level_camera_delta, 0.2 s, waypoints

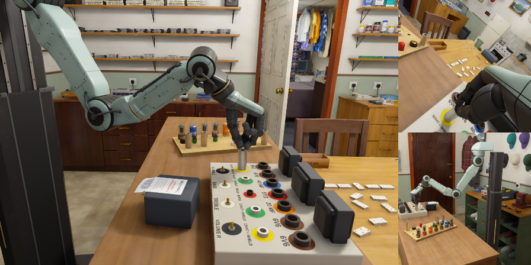R 131 247 734, 5 100 2, 95 -5 30, 0, tips 19 47 149, 31 62 151, 8 63 150, -13 48 79. Base. Camera 388, 0 29 96, 100 -1 0

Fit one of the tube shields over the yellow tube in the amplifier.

R499509500t500504499i499498499m500498499r500500500 B500500500
